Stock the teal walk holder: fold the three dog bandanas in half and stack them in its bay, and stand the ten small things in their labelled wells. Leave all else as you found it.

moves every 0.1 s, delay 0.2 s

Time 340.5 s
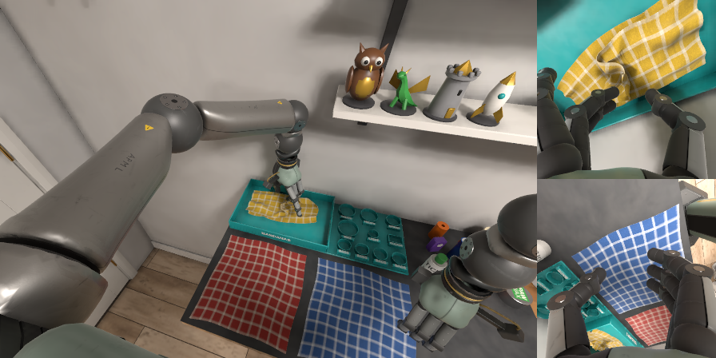C545 R582636284499600498436498423054t500463645i523535647m500535647r477535647e639540246 L517649380501600504433498574034t500534645i523411638m500483646r477479646e462554333

L499501499
L499502499500499500500
L499502499500499501500
L499503499501499502500
L499504499501498503500
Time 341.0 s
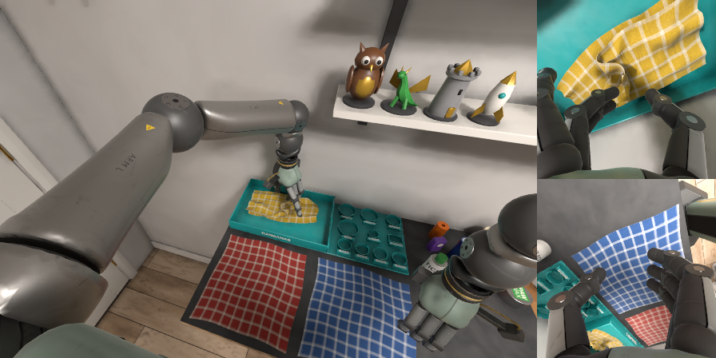C545 R582636284499600498436498423054t500463645i523535647m500535647r477535647e639540246 L517649380501600504433498574034t500534645i523411638m500483646r477479646e463554333

L499504499501498503500
L499505500501498502500
L498505500501498502500
L498505500
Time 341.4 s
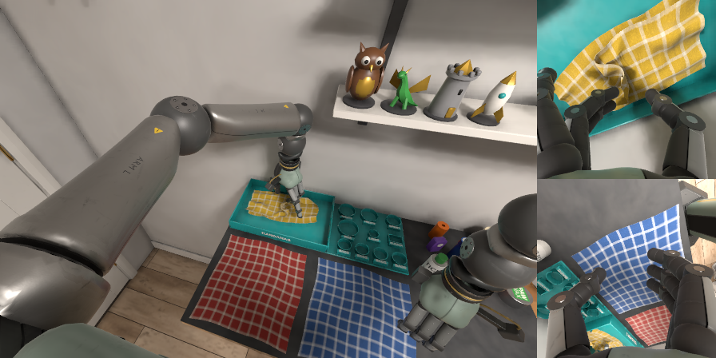C545 R582636284499600498436498423054t500463645i523535647m500535647r477535647e639540246 L517651380497600505431494572034t500534645i523411638m500483646r477479646e466555332

L498506500501499501500
L498506500
L498505500
L497503500
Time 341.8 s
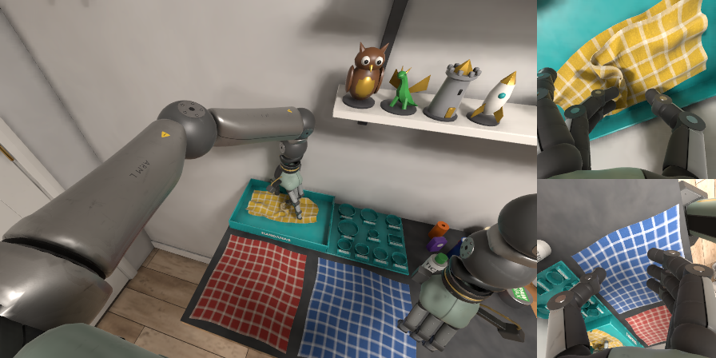C545 R582636284499600498436498423054t500463645i523535647m500535647r477535647e639540246 L517654381494600506429492570034t500534645i523411638m500483646r477479646e468557331

L496501501
L495500503
L495500503
L495500503
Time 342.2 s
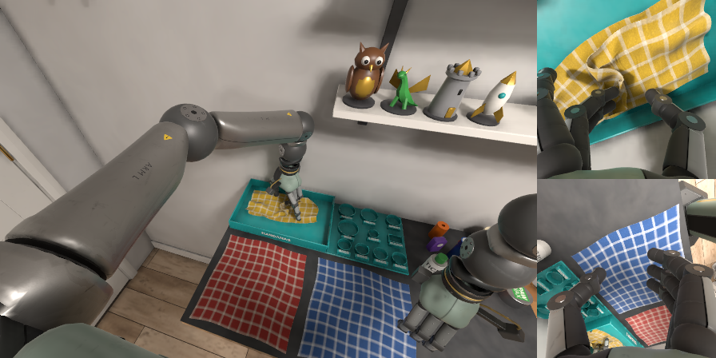C545 R582636284499600498436498423054t500463645i523535647m500535647r477535647e639540246 L516656381494600506429492570034t500534645i523411638m500483646r477479646e468558331

L494500503
L495501503
L496501502
L497501500
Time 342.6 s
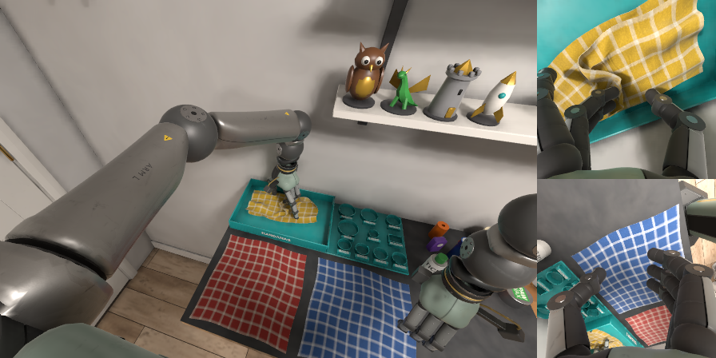C545 R582636284499600498436498423054t500463645i523535647m500535647r477535647e639540246 L515656383494600506429492570034t500534645i523411638m500483646r477479646e468559331

L497501500
hold
hold
hold
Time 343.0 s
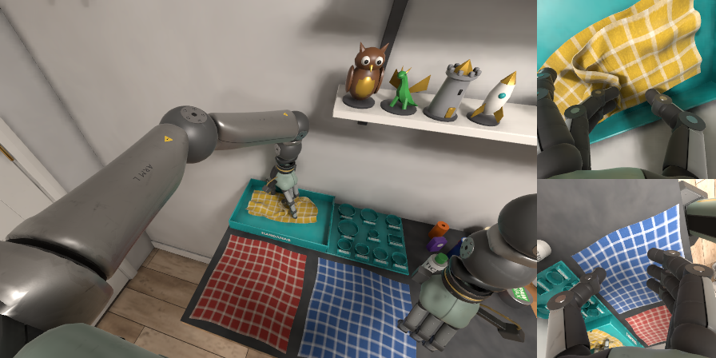C545 R582636284499600498436498423054t500463645i523535647m500535647r477535647e639540246 L513657384494600506429492570034t500534645i523411638m500483646r477479646e468559331

hold
hold
L499499498
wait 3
L498499499500500499500
hold
L498500499500500498500
L498500499499500497500
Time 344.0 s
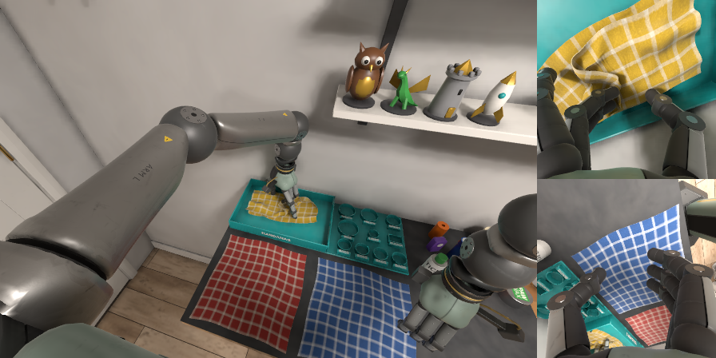C545 R582636284499600498436498423054t500463645i523535647m500535647r477535647e639540246 L513657384495600506429492570034t500534645i523411638m500483646r477479646e467559332

L498500498499500496500
L498500499500500496500
L497501499500500496500
L498501499499500495500
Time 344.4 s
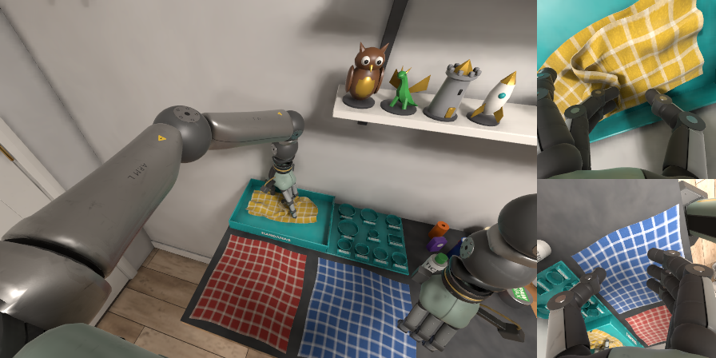C545 R582636284499600498436498423054t500463645i523535647m500535647r477535647e639540246 L513657384499600505429495570034t500534645i523411638m500483646r477479646e464560332

L498501499499500495500
L498500499500501496500
L497500499500500496500
L498500499500500497500
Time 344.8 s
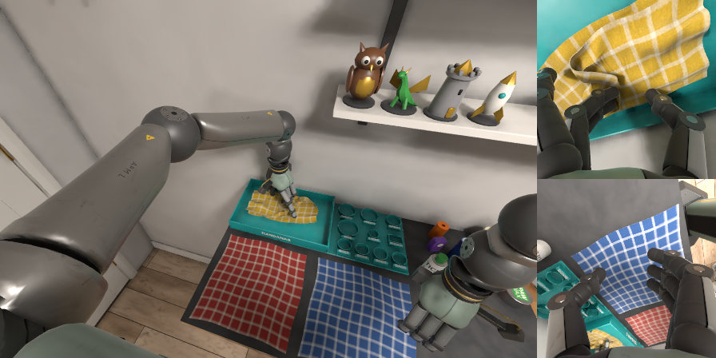C545 R582636284499600498436498423054t500463645i523535647m500535647r477535647e639540246 L513658384505600504429501570034t500534645i523411638m500483646r477479646e459560333

L499500499500500498500
L499500499500500498500
hold
L499499499
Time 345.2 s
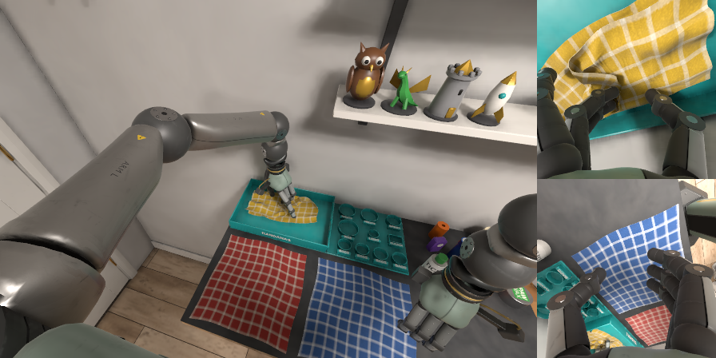C545 R582636284499600498436498423054t500463645i523535647m500535647r477535647e639540246 L513659384509599504429504571034t500534645i523411638m500483646r477479646e455561333

hold
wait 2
L499501499
L499502499
L499503499
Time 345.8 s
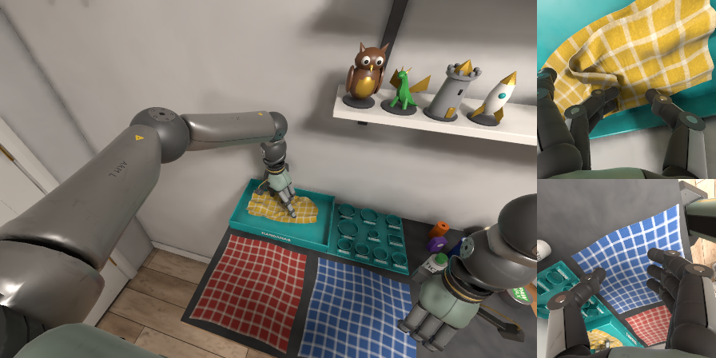C545 R582636284499600498436498423054t500463645i523535647m500535647r477535647e639540246 L512659384511599504429504570034t500534645i523411638m500483646r477479646e454561333

L500504499
L500504499t500500501
hold
Lt500500502
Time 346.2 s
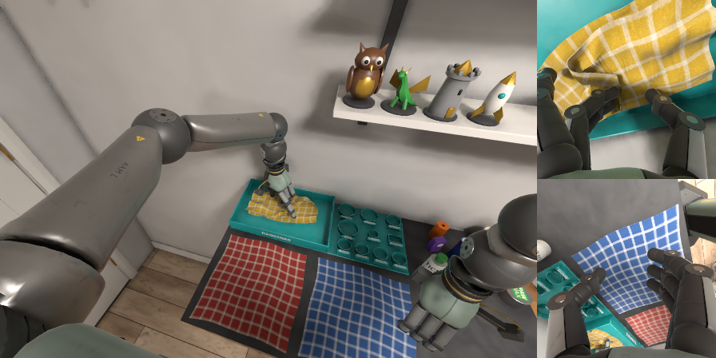C545 R582636284499600498436498423054t500463645i523535647m500535647r477535647e639540246 L513659385510599505429504570034t500534644i523411638m500483646r477479646e455562334

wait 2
Lt500501501
Lt500502500
Lt500503500
Lt500503499
Lt500503499
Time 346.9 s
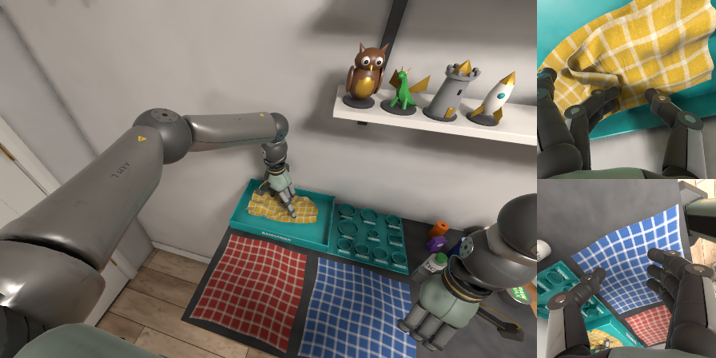C545 R582636284499600498436498423054t500463645i523535647m500535647r477535647e639540247 L513659385510599505429503570033t500534645i523411638m500483646r477479646e455561334

L499503499500500500500
hold
L499503499t500502501
Lt500500502
Lt500499502
Lt500498502
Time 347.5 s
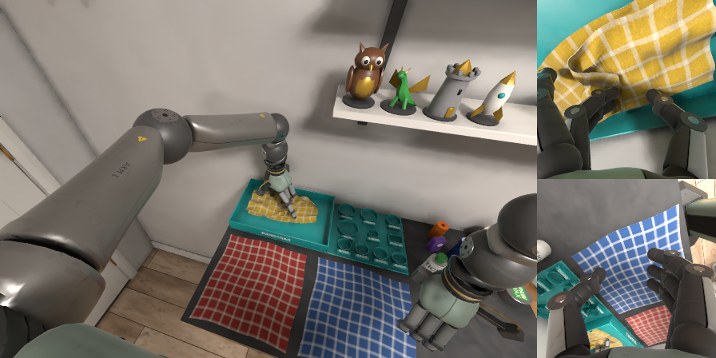C545 R582636284499600498436498423054t500463645i523535647m500535647r477535647e639540246 L513659385509599506429503570034t500535644i523411638m500483646r477479646e455561334

Lt500498502
hold
Lt500499501
Lt500500499
L500504498500501500500t500501498
Lt500502497
L499503498500500500500t500503497
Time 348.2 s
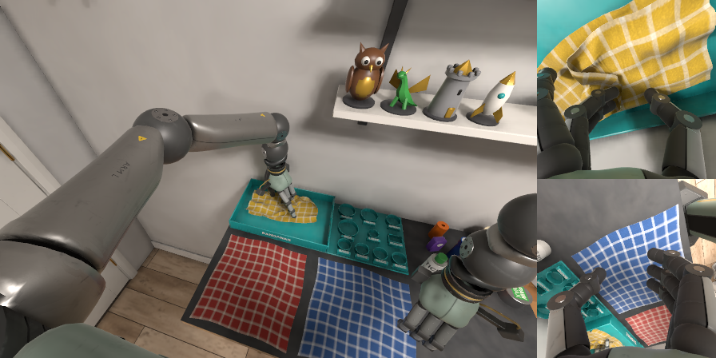C545 R582636284499600498436498423054t500463645i523535647m500535647r477535647e639540247 L513659385509599506429502570033t500533646i523411638m500483646r477479646e456561334

Lt500503498
Lt500501500
L499503498t500499501
Lt500499502
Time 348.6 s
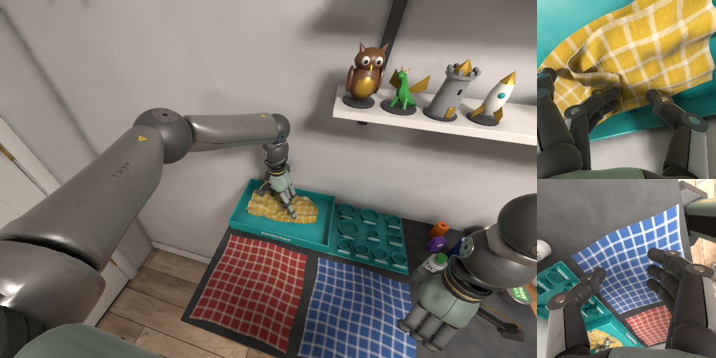C545 R582636284499600498436498423054t500463645i523535647m500535647r477535647e639540246 L513660385508599507429501570034t500536643i523411638m500484645r477479646e455561334

hold
Lt500499501
Lt500498501
hold
L498503498501500499500t500497501
L498504498502500498500t500497501
L498504498501500498500t500497501
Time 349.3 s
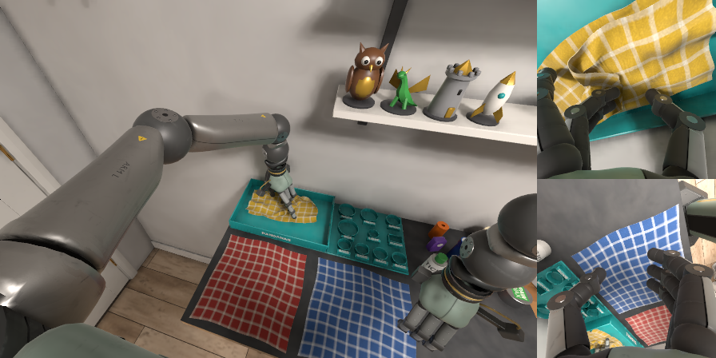C545 R582636284499600498436498423054t500463645i523535647m500535647r477535647e639540246 L513660385508599507429501570033t500535645i523411638m500484645r477479646e456561334

L499504498
Lt500499500
hold
L499504498t500501499
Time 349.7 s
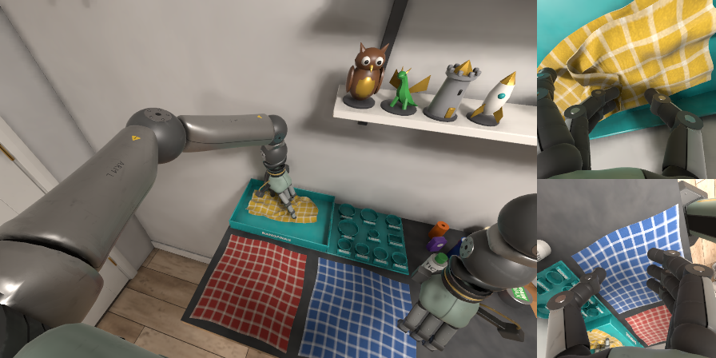C545 R583636284499600498436498423054t500463645i523535647m500535647r477535647e639540246 L513659385510599509429501570033t500533646i523411638m500483646r477479646e453561334

Lt500502498
hold
hold
hold
L498503499500500499500
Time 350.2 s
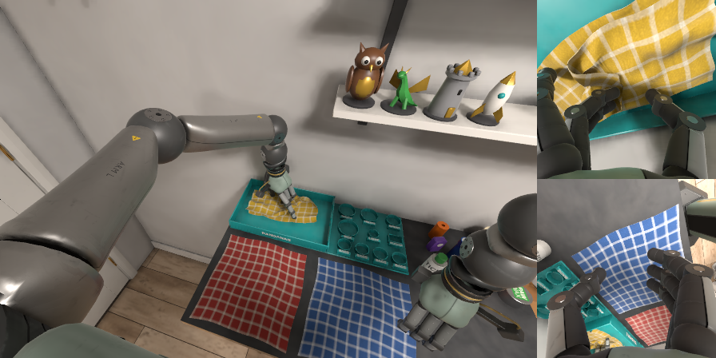C545 R582636284499600498436498423054t500463645i523535647m500535647r477535647e639540246 L513660385510599509429501570033t500535644i523411638m500484645r477479646e453561334

L498503499499500499500t500499501
Lt500498502
L499504499
Lt500497503
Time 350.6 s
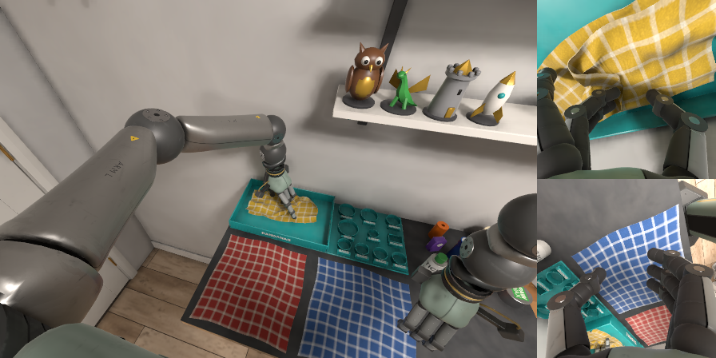C545 R582636284499600498436498423054t500463645i523535647m500535647r477535647e639540246 L513660385512599508429502570033t500535644i523411638m500484645r477479646e452562334

Lt500497503
L499505498
Lt500499501
Lt500500499
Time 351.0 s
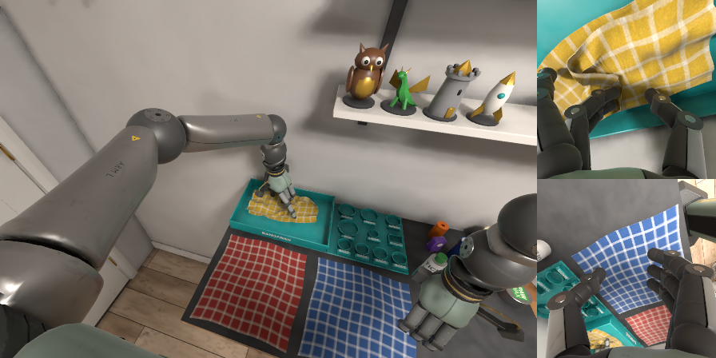C545 R582636284499600498436498423054t500463645i523535647m500535647r477535647e639540247 L513659385511599509429502570033t500533646i523411638m500483646r477479646e453561334

Lt500502497
Lt500505497
Lt500505497
L499503498
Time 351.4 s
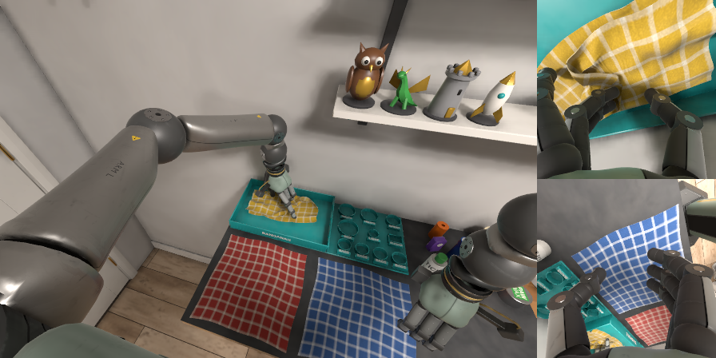C545 R582636284499600498436498423054t500463645i523535647m500535647r477535647e639540247 L513659385511599509429501570033t500534645i523411638m500483646r477479646e453561334

L498503499500500500500t500502499
Lt500499501
Lt500497502
hold
L498504499t500496502
Lt500495502
